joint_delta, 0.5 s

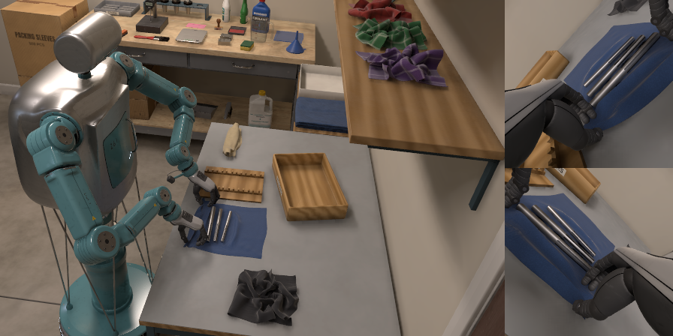R joints 39 34 -80 113 3 -76 78, 393 -97 815, 1 1 -100, 100 8 1, 28, tips 15 24 124, 21 66 126, 4 67 125. L joints 50 36 -93 113 6 -75 89, 394 105 815, 2 0 -100, -100 6 -2, 18, tips 16 -31 123, 21 -63 124, 4 -65 124. Torso joints 365. Base. Camera 673 -1177 1960, -7 80 -59, 99 13 6

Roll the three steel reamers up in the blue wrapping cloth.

R504497504483506512494487t500507500i500494500m500494500 L504496505483512512492482t501486497i500509497m500507499 B500500500
